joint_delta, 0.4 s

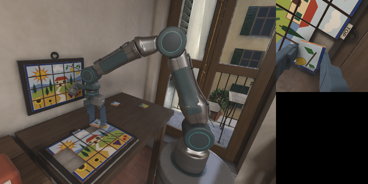R joints -18 20 103 0 57 98, 518 159 916, -1 -1 -100, 98 18 -1, 54. Torso joints 46. Base. Camera 27 610 1332, 44 -83 -35, -86 -50 10

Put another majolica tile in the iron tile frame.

R483528464501509639495 B500500500
